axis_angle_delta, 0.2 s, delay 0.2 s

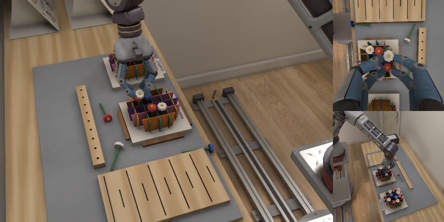R 700 -395 143, 0 27 -96, 100 0 0, 18, tips 19 -16 147, 18 18 147, -18 15 146, -18 -15 146. Base. Camera 862 333 777, -23 -68 -70, -95 32 0

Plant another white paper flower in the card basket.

position: 0.0 -1.7 0.5; rotation: -1.00 0.00 0.00 28.1; gripper: 1.4; thumb: 0.0 0.2 -0.1; index: 0.0 -0.3 -0.1; middle: 0.0 0.0 0.0; ring: 0.0 0.0 0.0
base: 0.0 0.0 0.0
